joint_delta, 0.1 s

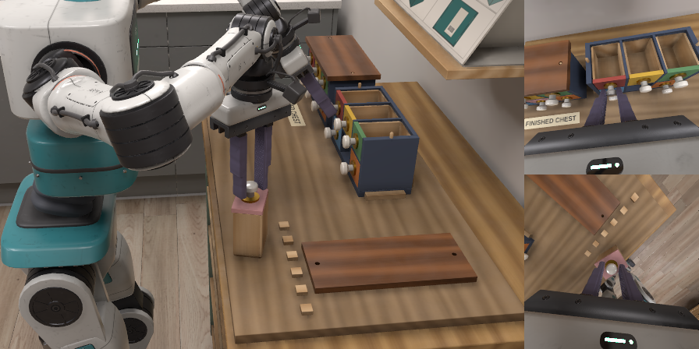R joints 122 63 -107 130 109 -90 -60, 331 -246 144, 0 0 -100, -83 -56 0, 35. L joints 97 31 -95 113 -119 82 -95, 537 93 121, 57 0 -82, 1 -100 0, 24. Torso joints 391. Base. Camera 225 -1178 724, 11 85 -51, 99 -12 2

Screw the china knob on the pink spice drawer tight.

R484502518502494494214500 L500499499497496498499476 B500500500
